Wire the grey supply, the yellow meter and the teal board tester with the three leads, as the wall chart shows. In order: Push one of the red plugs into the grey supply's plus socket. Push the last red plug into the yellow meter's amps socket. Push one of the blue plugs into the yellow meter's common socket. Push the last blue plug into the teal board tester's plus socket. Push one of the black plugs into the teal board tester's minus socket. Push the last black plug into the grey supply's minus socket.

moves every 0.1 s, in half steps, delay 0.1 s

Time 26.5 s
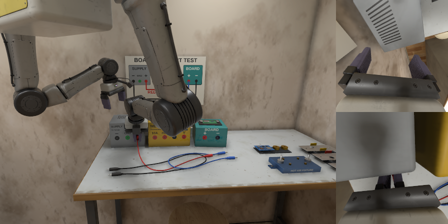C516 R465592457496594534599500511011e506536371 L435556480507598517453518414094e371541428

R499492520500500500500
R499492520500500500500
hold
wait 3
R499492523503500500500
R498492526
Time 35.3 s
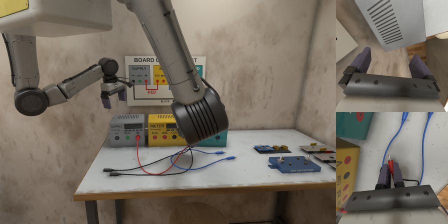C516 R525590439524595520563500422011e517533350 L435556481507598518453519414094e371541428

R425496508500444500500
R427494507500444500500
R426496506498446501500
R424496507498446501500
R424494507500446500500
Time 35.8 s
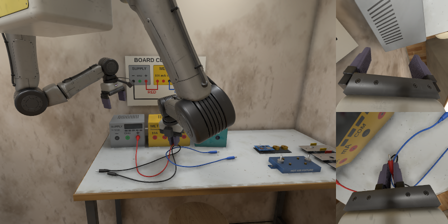C516 R505589441512595528592500461011e519531350 L435556481507598518453519414094e371541428

R426494506501446502500
R430496508501448502500
R447508522500462500500
R468518537500478500500
R483518541
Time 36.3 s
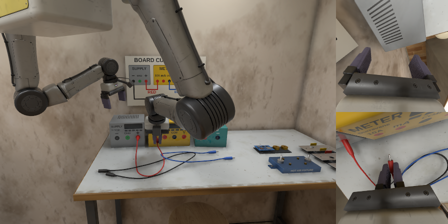C516 R488589444499595531600500504011e520531356 L435556481507598518453519414094e371541428

R492510535
R498504518500500500500
hold
hold
hold
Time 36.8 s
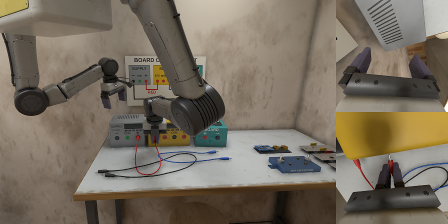C516 R485591451497595531600500508011e517532362 L435556481507598518453519414094e371541428

hold
R501500509
R500500517
R499498523
R496498522
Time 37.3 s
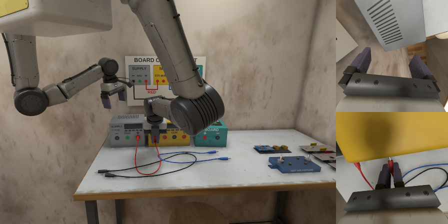C516 R486591452497595531600500508011e517533364 L435556481507598518453519414094e371541428

R497498524
R498496528504500499500
R497494527504502499500
R497494527504504499500
R495494535506504501500
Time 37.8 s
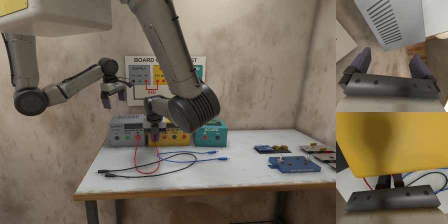C516 R485592456498595530600500508011e516533368 L436556480507598517453518414094e371541428

R496492537508504501500
R499492530511502502500
R503494522513500501500
R502494520514500500500
hold
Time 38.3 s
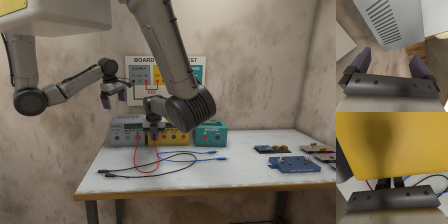C516 R484592459498595532600501505011e514533369 L435556480507598517453518414094e371541428

R502494520504500499500
R502492520500500500500
hold
R502492520503500498500
hold
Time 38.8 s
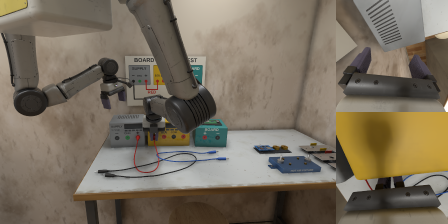C516 R484591459498594533600501505011e514533369 L435556480507598517453518414094e371541428

hold
hold
R501494516503500500500
R502496510
R502498506502500499500
R501500502502500499510
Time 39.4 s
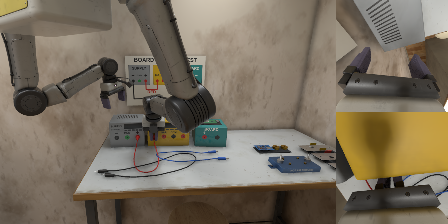C516 R484591459498595532600500505011e514533369 L435556481507598517453518414094e371541428

R500500500500500500507
hold
hold
hold
hold
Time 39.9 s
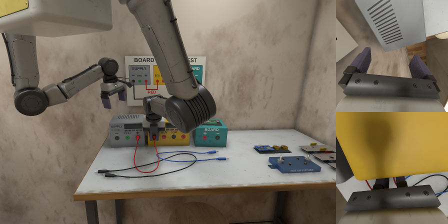C516 R484591459498595532600500505018e514533369 L435556481507598518453519414094e371541428

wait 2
R501504492504500499500e509500491
R500508486507500500500
R501508487
R499504496
hold
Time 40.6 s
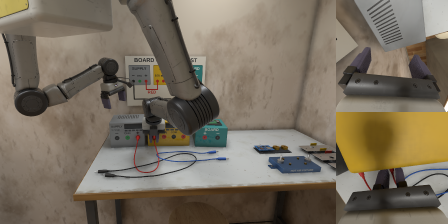C516 R484593457498594535600500505018e515533366 L435556481507598517453518414094e371541429

R500500500
R500500497500500500482
hold
hold
hold
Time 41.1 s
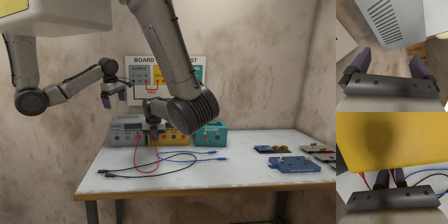C516 R484593457498594535600500505014e515533366 L435556481507598518453519414094e371541428

hold
hold
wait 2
R500498507503500500500
R500498514
R499496520504500499500
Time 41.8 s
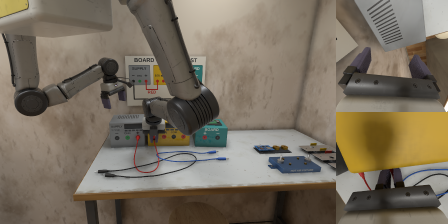C516 R484593457498593536600500505011e515533366 L435556481507598517453518414094e371541429

R498494526507500500500
R500494527
R500494527506500501500
hold
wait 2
R500496517503500500500
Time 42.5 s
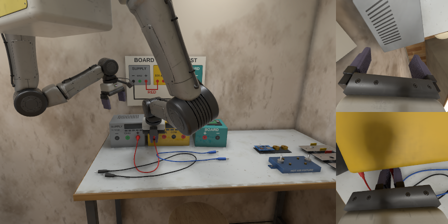C516 R484593457498593536600500505011e515534367 L435557480507598517453518414094e371541429

R501498509502500499500
R501500502500500500500
R502500496
R501502494497500500500
hold
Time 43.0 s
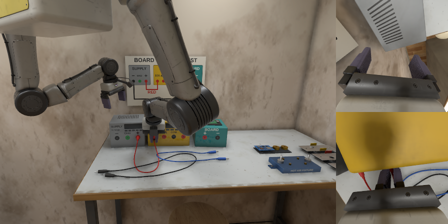C516 R484593457498593536600500505011e515534366 L435556481507598518453519414094e371541428

hold
R501502494500500500510
R501502494500500500506
hold
hold
hold
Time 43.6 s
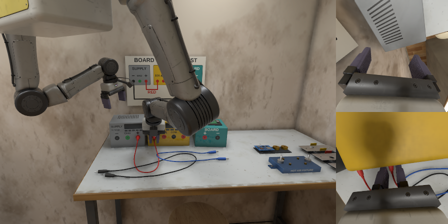C516 R484593456498593536600500505021e515534365 L435556481507598517453518414094e371541429

hold
hold
hold
hold
R503478490500502500505
R512460482500506500511
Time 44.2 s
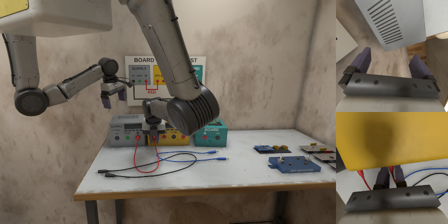C516 R484593456498593535600500505017e515534365 L435556481507598518453519414094e371541428

R539464480497524500500
R567482485497542500500
R584494490498552501500
R589500491498554501500
R589502491497556500500
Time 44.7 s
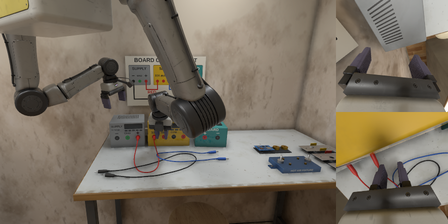C516 R496586452507594534598500480028e517533359 L435556481507598518453519414094e371541429

R586502491497556500500
R586502491500556500500e502498496
R589502491500556500500
R589500491498556501500
R586500491498556501500
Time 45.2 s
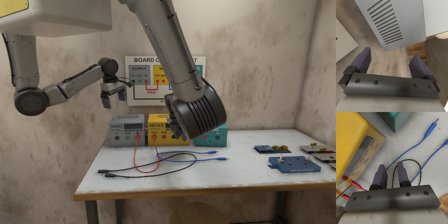C516 R519587450521594525577500436028e518533357 L435556481507598518453519414094e371541428

R584500490498554501500
R585502489498554501500
R584502490498552501500
R575504492500548500500
R551516496500534500500
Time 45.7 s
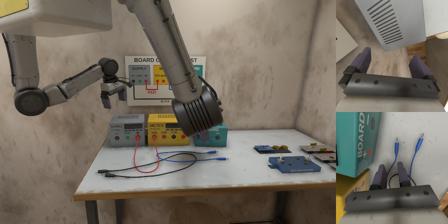C516 R541587447529595512538500407028e517533361 L435556481507598518453519414094e371541428

R527526496499520498500
R509520499
hold
hold
R500500500
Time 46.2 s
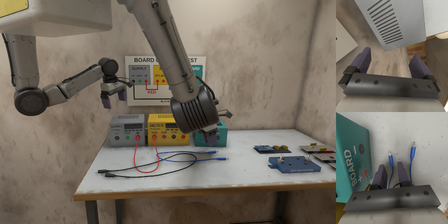C516 R548591446530595506521500402028e517533365 L435556481507598518453519414094e371541428

hold
hold
hold
R500516503
R498534504501500502500
R498544504
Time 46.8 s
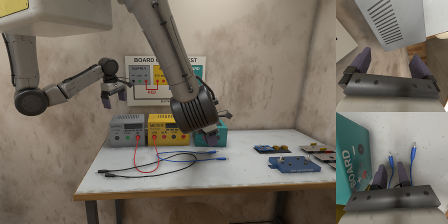C516 R548593446531595506522500402028e516533365 L436556481507598518453519414094e371541428

R498544501e498500514
R498538501
R498528501500498500500
R498514501
hold
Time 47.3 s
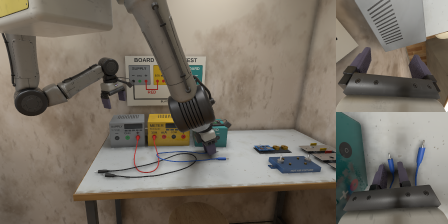C516 R547603447530595507522500402028e515533368 L435556481507598518453519414094e371541428

hold
R502500499500500500472
hold
hold
R500500500
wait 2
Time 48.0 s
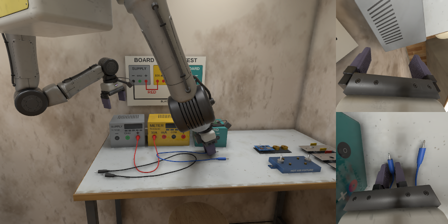C516 R547603447530595507522500403018e515533368 L435556481507598518453519414094e371541428

hold
hold
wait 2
R494476499
R489454498500496500500
R474442498500482500500
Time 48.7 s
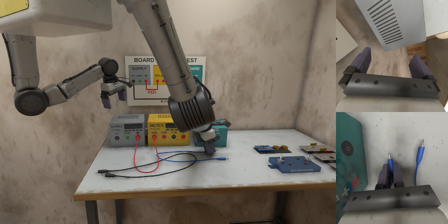C516 R547600447530595507523500403011e515533368 L435556481507598518453519414094e371541428

R459448497500466500500
R450466498500454500500
R447484498500448500500
R450494498500446500500
R448496500501444502500
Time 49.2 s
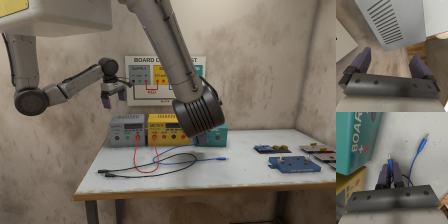C516 R537591446527595516550500414011e517533359 L435556481507598517453518414094e371541428

R448498500498444501500e523488481
R448496500500446500500e526486484
R448494500500446500500
R447496498501446502500
R447496498501444502500
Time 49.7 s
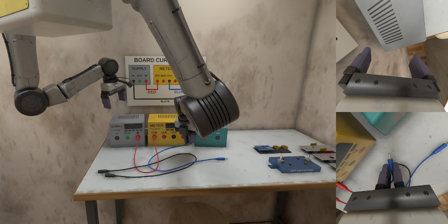C516 R522589446515595527588500452011e523530354 L435556481507598518453519414094e371541428

R448494500500444500500
R450494498500446500500
R451498500500450500500
R461508515500462500500
R475518534500476500500
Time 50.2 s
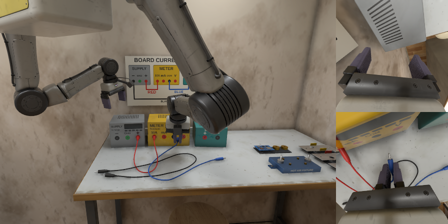C516 R510588446501595531600500497011e527527354 L435556481507598518453519414094e371541428

R488518542
R495510535
R498504518
hold
hold
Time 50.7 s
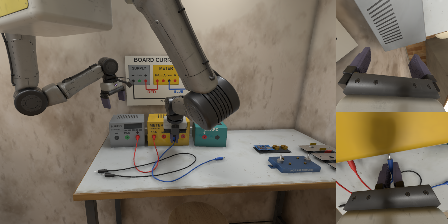C516 R507592454499595531600500503011e525528362 L435556481507598518453519414094e371541428

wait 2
R500500507498498501500
R500500514
R499498520
R499498520502500499500
R499496520504500499500
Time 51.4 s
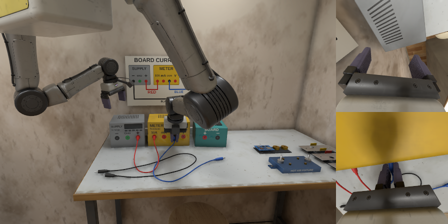C516 R507592456498595530600501504011e525528364 L435556481507598518453519414094e371541428

R499496523
R502496523503498500500
R503494525
R506494525504496499500
R507494524506494501500
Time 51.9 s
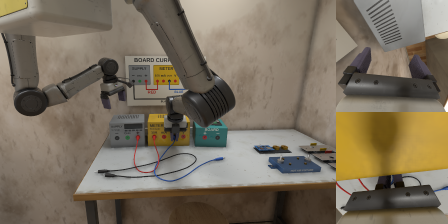C516 R507592459498595531600500505011e525528368 L435556481507598517453518414094e371541428

R507494531507494500500
R505492535509498499500
R503490532512500499500
R500492527514500502500
R499492523514500502500
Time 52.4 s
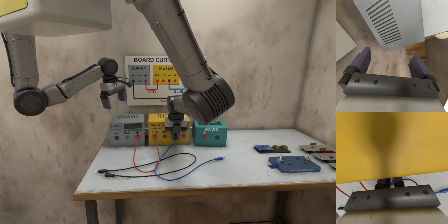C516 R508592461497595532600500508011e525528369 L435556480507598517453518414094e371541428

hold
R497492524507500500500
R497490524502500499500
hold
hold
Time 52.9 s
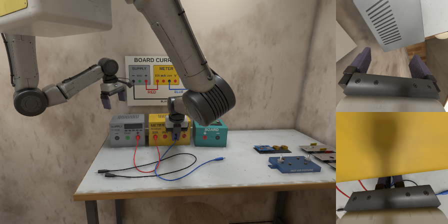C516 R508592461497594533600500508011e525528369 L436556480507598517453518414094e371541428

hold
R499492523506500501500
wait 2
R498494514503500500500
R499496506
R500500500500500500500
